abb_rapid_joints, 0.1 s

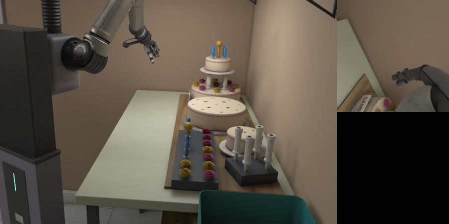R joints 154 16 24 112 76 28 -116, 554 -98 249, 28 -32 -91, 90 41 13, 81, tips 13 -11 103, 20 89 104, 5 90 105, -9 34 55. Torso joints 774. Base. Camera -799 -1044 547, 80 51 -32, 54 -84 3
MoveAbsJ [154.1,15.9,23.7,112.5,76.3,28.0,-115.5], vmax, fine, tool0;
g_MoveTo 80.6;
Set_thumb [12.6,-10.6,103.2];
Set_index [19.7,88.9,104.3];
Set_middle [5.5,89.6,105.3];
Set_ring [-8.6,33.8,55.3];
Set_torso [773.7];
Set_base [0.0,0.0,0.0];

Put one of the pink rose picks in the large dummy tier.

MoveAbsJ [155.8,14.2,6.7,112.0,75.5,14.5,-117.6], vmax, fine, tool0;
Set_thumb [12.5,-10.3,103.3];
Set_index [19.8,89.0,104.3];
Set_ring [-8.6,33.8,55.2];
Set_base [0.0,0.1,0.0];
